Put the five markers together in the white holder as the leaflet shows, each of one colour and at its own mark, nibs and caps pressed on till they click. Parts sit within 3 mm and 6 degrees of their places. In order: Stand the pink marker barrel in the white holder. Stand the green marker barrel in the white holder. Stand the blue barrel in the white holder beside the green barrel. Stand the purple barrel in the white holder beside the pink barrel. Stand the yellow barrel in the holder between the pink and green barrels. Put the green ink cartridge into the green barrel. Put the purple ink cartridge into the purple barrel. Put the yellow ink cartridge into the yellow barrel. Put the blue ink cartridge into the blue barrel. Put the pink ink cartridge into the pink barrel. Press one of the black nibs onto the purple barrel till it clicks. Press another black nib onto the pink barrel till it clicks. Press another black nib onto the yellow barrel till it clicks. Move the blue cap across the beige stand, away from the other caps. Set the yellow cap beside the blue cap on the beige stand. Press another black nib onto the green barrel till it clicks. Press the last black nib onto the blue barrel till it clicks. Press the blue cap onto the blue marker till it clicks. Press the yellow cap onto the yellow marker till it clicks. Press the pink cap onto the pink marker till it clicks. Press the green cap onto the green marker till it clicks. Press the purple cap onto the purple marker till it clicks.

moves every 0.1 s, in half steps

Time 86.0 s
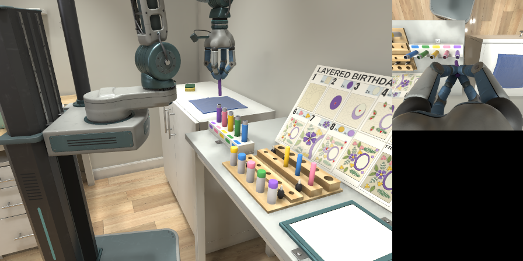C523 R521544494500600500541500591006t500489657i511500657m500514657r486500657e464459454

Ri484501491m499481489r517501490
Ri484501491m499481489r517501490
Ri484501491m499481489r517501490
Ri484501491m499481489r517501490
Ri484501491m499481489r517501490
Ri485501491m499481489r517501490
Ri485501491m499481489r517501490
Ri485502491m499481489r517501490
R498502501i485502491m499481489r517502490
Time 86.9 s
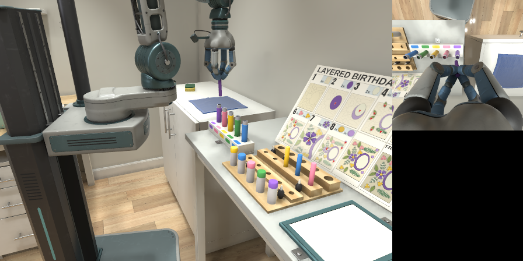C523 R521544494500600500541500591006t500489657i511500657m500514657r486500657e464459454

R495514503i485502491m499481489r517502490
R494526506i485502491m499481489r517502490
R496534505i485502491m499481489r517502490
R498534501i485502491m499481489r517502490
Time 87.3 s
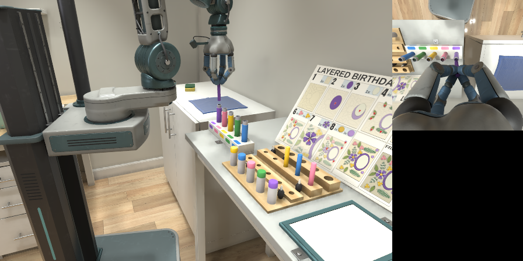C523 R520550495500600500541500591006t500489657i511500657m500514657r486500657e465459455

R499530498i485502492m499481489r517502490
R500526500i485502492m499481489r517502490
R500528500i485502492m499480489r517502490
R500534500i485502491m499480488r517502490
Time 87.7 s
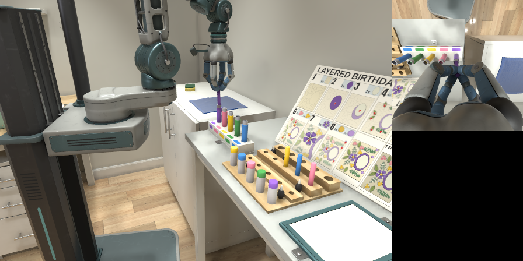C523 R520556495500600500541500591006t500489657i511500657m500514657r486500657e467459457

R500544500i485502491m499480489r517502490
R500550500i485502491m499480489r517502490
R500548500i485502491m499480488r517502489
R499540498i485502491m499480488r517502489
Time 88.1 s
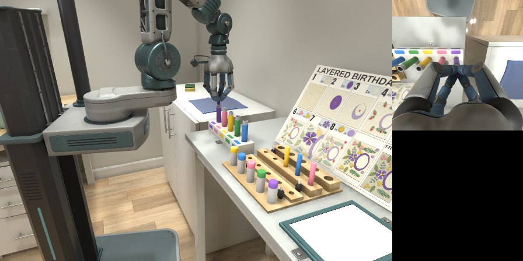C523 R520566495499600500541500591006t500489657i511500657m500514657r486500656e472459460

R499526498t500510494i485502491m499480488r517502490
R500514500i485502491m499481488r517502490
R500506500i485502491m499481488r517502490
Ri485502492m499481489r517502491
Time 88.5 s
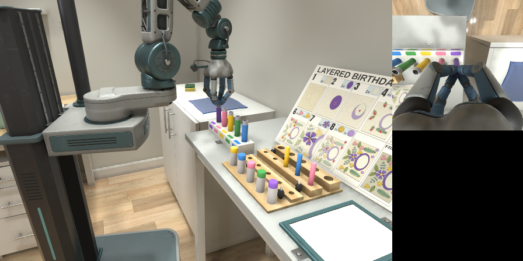C523 R520569495500600500541500591006t500488657i511500657m500513657r486500656e474459462

Ri485502491m499481489r517502490
R500500500i485502491m499481489r517502490
Ri485502491m499481489r517502490
Rt500505498i492501496m499490495r509501496
Rt500499500i500500501m500500501r500500501
Rt500498500i502500500m500502500r498500500
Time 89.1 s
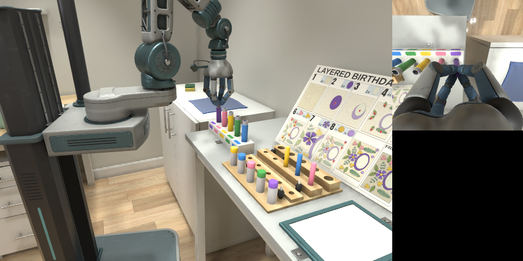C523 R520569495500600500541500591009t500487657i513500658m500515658r485500657e474459462

Rt500496499i504500499m500504499r496500499
Rt500494500i507500499m500505499r494500499
Rt500494500m500505500r494500500
Rm500502501r499500501
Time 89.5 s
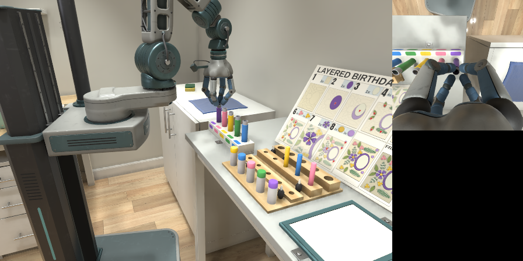C523 R520569495500600500541500591020t500481657i519500657m500520657r479500657e474459462

Rr501500501
hold
hold
hold
R502490495t500500501i500500501
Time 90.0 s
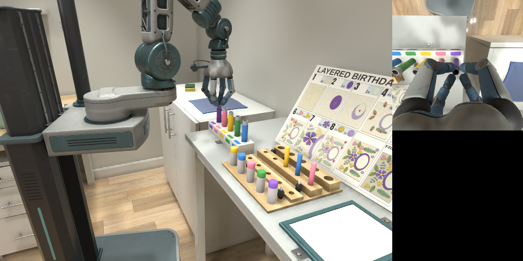C523 R520569495500600500541500591021t500480657i520500657m500520658r480500657e474459462

R507478484t500498501i503500501m500503500r497500500
R520474462
R531476437t500498500i502500500
R541484418
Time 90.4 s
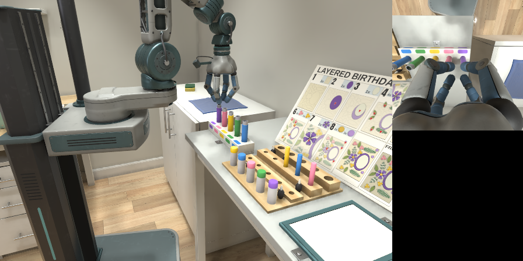C523 R524565488500600500541500591025t500478658i522500658m500522658r478500657e472459457

R546490406
R551496401
R550500399
R548504400
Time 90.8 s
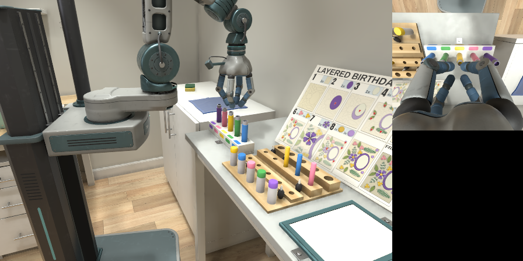C523 R534563467499600500541500591026t500477658i522500658m500523658r477500658e476459449

R548502400
R551502401
R550502399
R549502402
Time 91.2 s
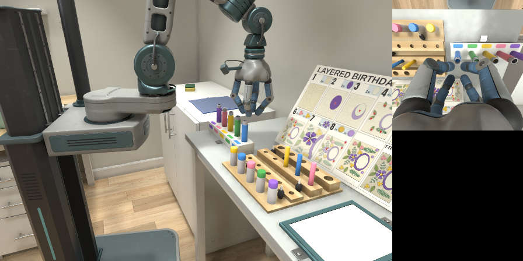C523 R544564446499600500541500591026t500477658i522500658m500523658r477500658e484460441

R549502402
R548506400
R549508402
R545510409
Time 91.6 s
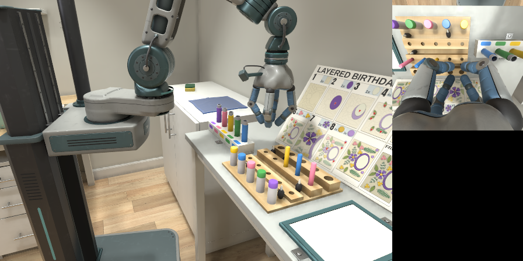C523 R554565425499600500541500591026t500477658i522500658m500523658r477500658e493463432

R541514420
R528520439
R520522457
R512518477
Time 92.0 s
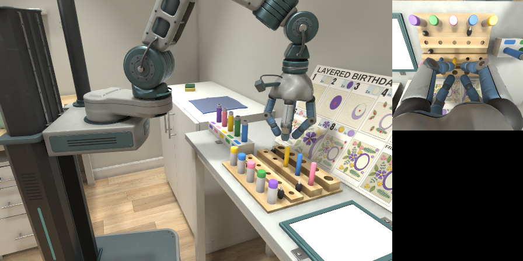C523 R561569412499600500541500591026t500477658i522500658m500523658r477500658e500467425

R506514490
R503510496
hold
hold
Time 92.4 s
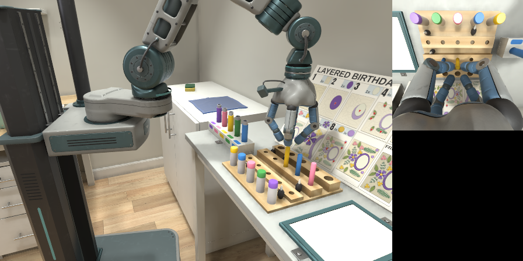C523 R562571410500600500541500591026t500477658i522500658m500523658r477500658e502469424

R498500501
hold
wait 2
R500510500
R498520501t500505500i495500500m500494500r505500500
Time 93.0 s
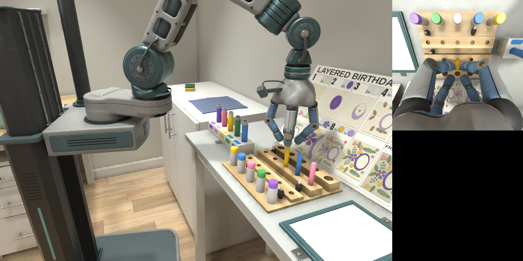C523 R562572410500600500541500591026t500477658i522500658m500523658r477500658e502469424

R498526501
R498526501t500506500i495500500m500494500r505500500
R500524500t500506500i495500500m500494500r505500500
R500518500t500506500i495500500m500494500r505500500
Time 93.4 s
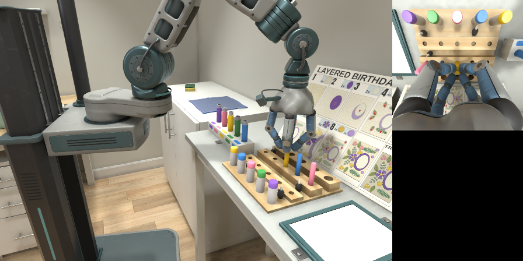C523 R561577411500600500541500591013t500484658i517500658m500516658r483500658e504470424

R500512500t500506500i495500500m500494500r505500500
R500506500t500501500i494500500m500499500r506500500
Rt500503498i496500498m500494497r504500498
Rt500508496i490500494m500487493r510500494
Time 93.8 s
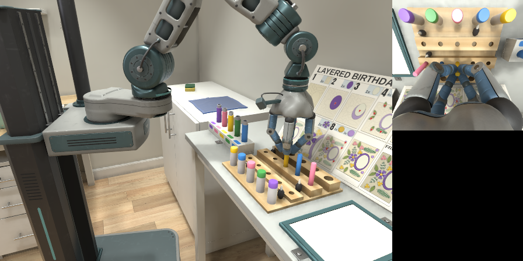C523 R562579411500600500541500591008t500487658i513500658m500514659r486500658e505471423

Rt500512493i484500490m500480489r516500490
Rt500513493i482500489m500479488r518500489
hold
R500492500
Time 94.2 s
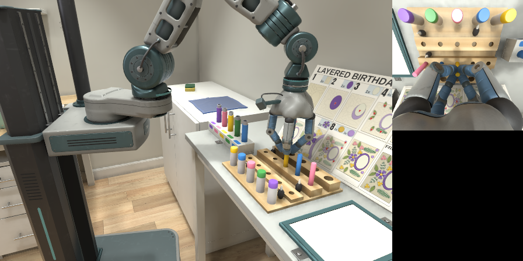C523 R561579411500600500541500591006t500488657i512500657m500513658r487500657e505471423

R500480500
R498460501
R498438501
R492424514
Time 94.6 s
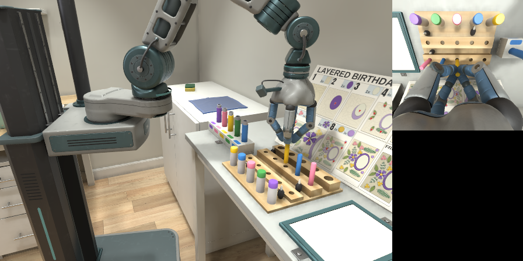C523 R561569411500600500541500591006t500488657i512500657m500513658r487500657e501468424

R483424535
R469434560500500500500
R459444580
R454450590
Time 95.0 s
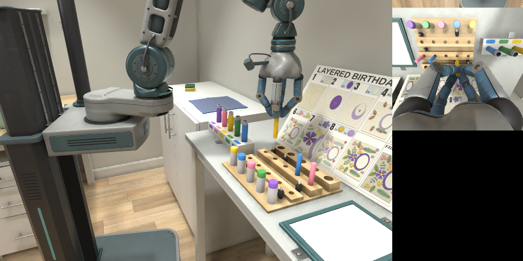C523 R554555424501600500541500591006t500488657i512500657m500513658r487500657e490462431

R451458593
R450464596
R448466597
R449468599
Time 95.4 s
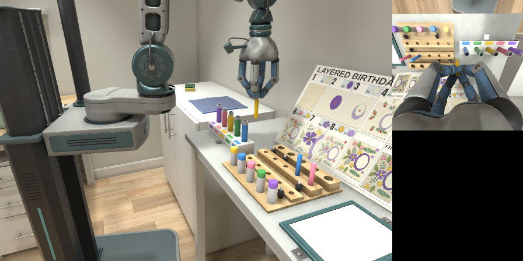C523 R544547444501600499541500591006t500488657i512500657m500513658r487500657e476459439

R449468599
R452472595
R454478590
R460488577
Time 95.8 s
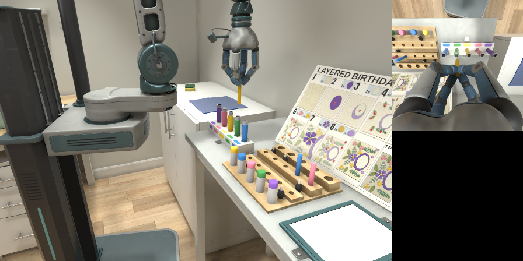C523 R534542463501600499541500591006t500488657i512500657m500513658r487500657e467459444

R469498560
R478508539
R489514522
R496512509
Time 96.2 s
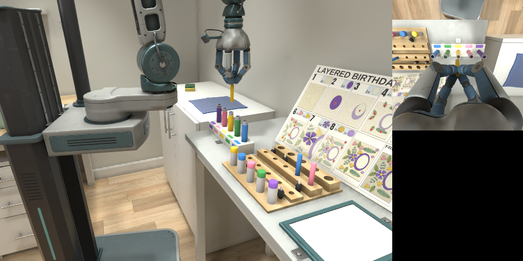C523 R530544471500600500541500591006t500488657i512500657m500513658r487500657e464459446

R499508503
hold
R500500500
hold
R500500500
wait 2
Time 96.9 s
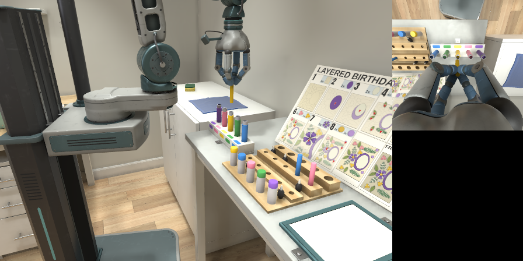C523 R530544471500600500541500591006t500488657i512500657m500513658r487500657e465459447

R499514503
R500528504
R499536503
R498534501
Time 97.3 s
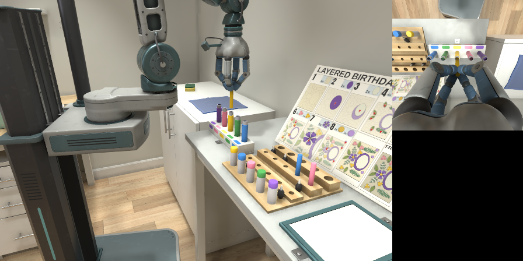C523 R530550471500600500541500591006t500488657i512500657m500513658r487500657e466459448

R499530498
R500526500
R500528500
R500534500
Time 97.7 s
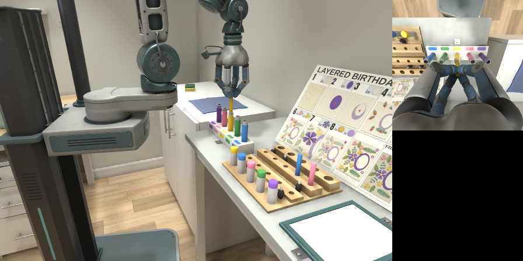C523 R530556471500600500541500591006t500488657i512500657m500513658r487500657e469459448

R500544500
R500550500
R500546500
R500538500t500511494i483501490m500479487r517501490
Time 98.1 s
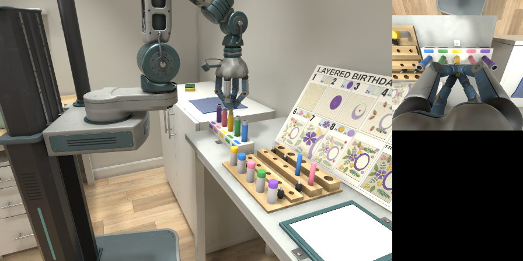C523 R530566471500600500541500591006t500488657i512500657m500513658r487500657e474459451

R500526500
R499516498
R500508500
hold
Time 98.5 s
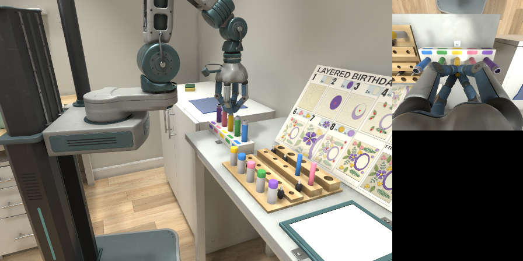C523 R530569471500600500541500591006t500488657i512500657m500513658r487500657e477459451

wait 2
Rt500506497i491501495m500489494r509501495
Rt500501500i499500500m500500501r500500499
Rt500498500i502500500m500502500r498500500
Rt500496500i504500500m500504500r496500500
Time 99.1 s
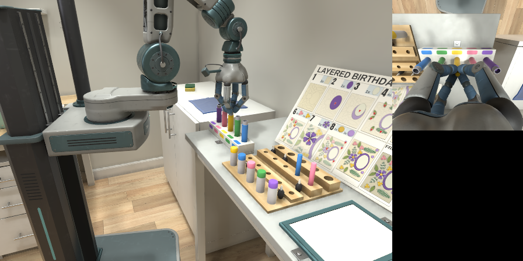C523 R530569471500600500541500591009t500487658i514500658m500515659r485500657e477459451

Rt500493499i507500499m500507498r494500499
Rt500493500r494500500
Rt500496500i503500500m500503499r497500500
Rt500499500
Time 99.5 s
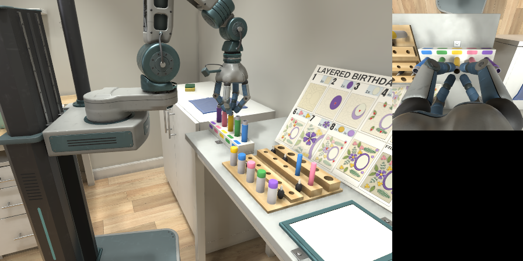C523 R530569471500600500541500591022t500479658i520500657m500521657r480500657e477459451

hold
hold
R502490495
R507480484t500498500i503500500m500502500r498500500
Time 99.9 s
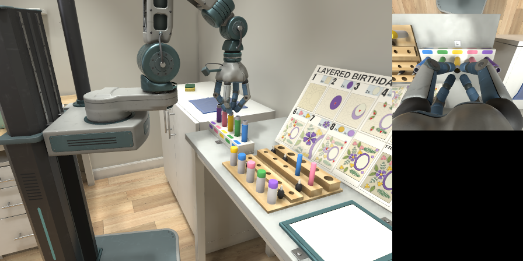C523 R530568471500600500541500591022t500480657i520500657m500520657r480500657e476459451

R519474460
R531476437
R541484418
R547492408
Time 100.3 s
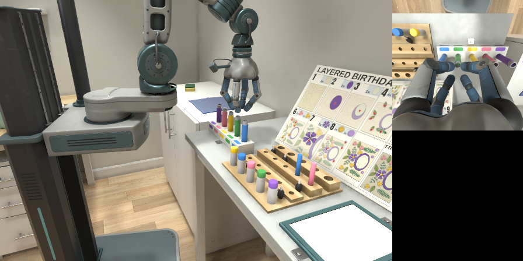C523 R537564457500600500541500591026t500478657i523500657m500522657r478500657e477459446

R550498404
R549500402
R547502403
R549502402
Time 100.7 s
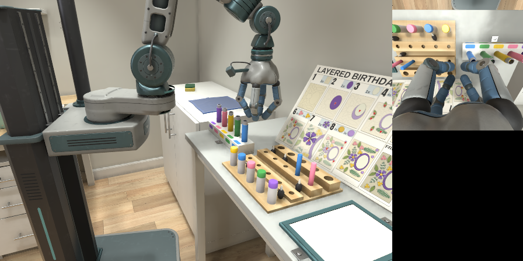C523 R547564436500600500541500591026t500478657i523500657m500522657r478500657e485461438

R549502402
R549504402
R547506403
R548508405
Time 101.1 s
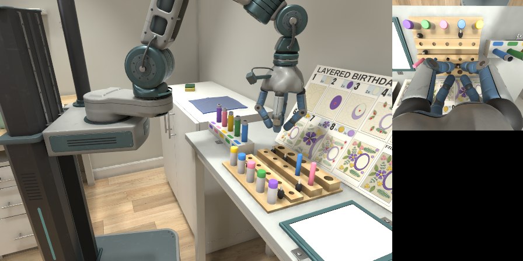C523 R558565416499600500541500591026t500478657i523500657m500522657r478500657e495464429

R544510414
R538514424
R528520443
R520522462
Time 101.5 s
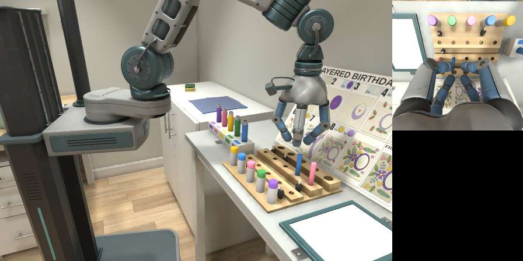C523 R565568401499600500541500591026t500478657i523500657m500522657r478500657e503470420

R512518480
R506514490
R503508496
R502504499
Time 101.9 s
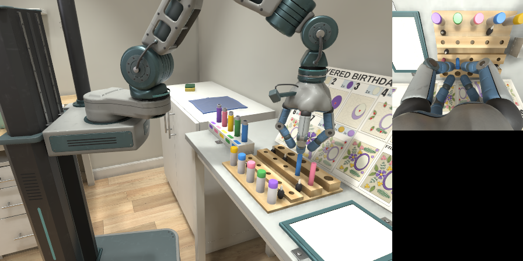C523 R566571399500600500541500591026t500478657i523500657m500522657r478500657e505472418

hold
hold
hold
R498510501
R497520499t500505500i495500500m500496500r504500500
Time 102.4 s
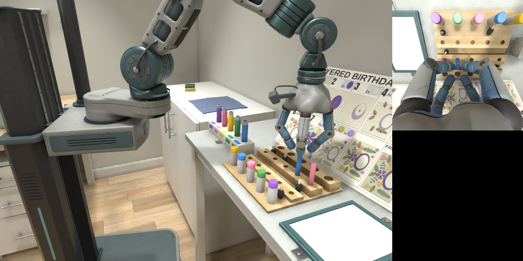C523 R566572399500600500541500591025t500478657i523500657m500522657r478500657e506472418

R497526499
R500528500t500505500i495500500m500495500r504500500
R500524500t500505500i495500500m500495500r504500500
R500518500t500505500i495500500m500495500r504500500
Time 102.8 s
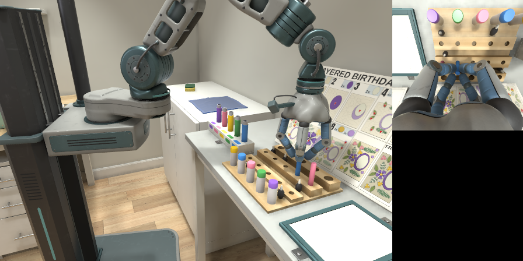C523 R566578399500600500541500591013t500485658i516500657m500517657r483500657e508474417

R500512500t500505500i495500500m500495500r504500500
Rt500505500i495500500m500495500r504500500
R500502500t500500499i495500500m500501500r502500500
Rt500504497i494500496m500493496r506500497
Rt500509495i488500492m500486492r512500493
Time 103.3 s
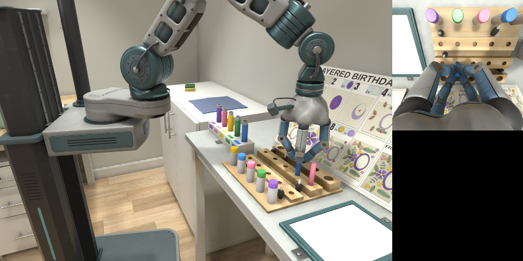C523 R566579399500600500541500591009t500487657i513500658m500515658r485500658e508474417

Rt500511495i485500491m500483491r515500492
Rt500508496i488500493m500487493r511500494
R500492500
R500480500r511500494
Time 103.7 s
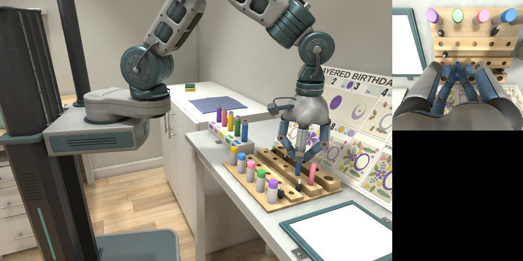C523 R566578399500600500541500591007t500488657i512500657m500514657r486500657e508474417

R499458503
R499436503
R492424514
R480424534t500509495i487500492m500485492r513500492
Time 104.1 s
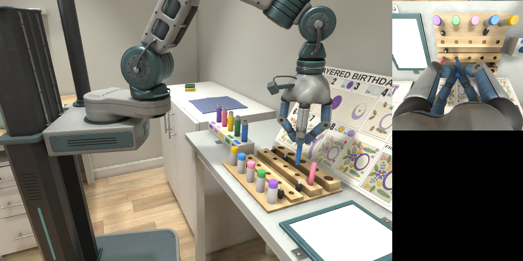C523 R565565401501600500541500591007t500488657i512500657m500514657r486500657e503470419

R468430559t500510495i485500492m500483491r515500492
R459436575t500511494i483500491m500482490r516500491
R451444584
R449452590
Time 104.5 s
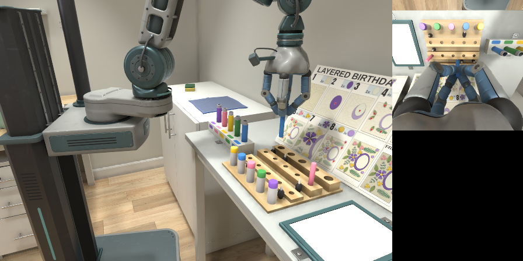C523 R556552417501600500541500591006t500488657i512500657m500514657r487500657e490463428

R448458593i484500490
R447462594
R449466590
R452472586
